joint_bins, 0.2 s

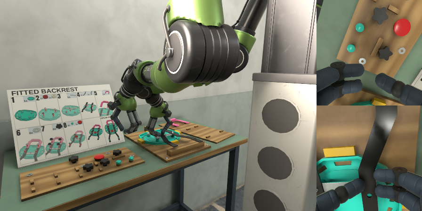R joints -43 14 64 -32 -107 -49, 415 11 53, 0 -5 -100, -2 100 -5, 12, tips 0 -15 130, 12 14 131, -12 14 131. L joints -13 -24 113 -28 -54 -137, 379 199 114, 6 2 -100, 93 35 6, 14, tips 0 16 130, 12 -15 130, -12 -15 130. Torso joints 813. Base. Camera -286 511 355, 81 -56 -19, -57 -82 0

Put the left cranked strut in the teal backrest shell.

128 129 124 129 131 130 0 128 128 128 128 128 128 128 128 128 128 128 128 128 128 128 29 128 128 128 128 128 128 128 128 128 128 128 128 128
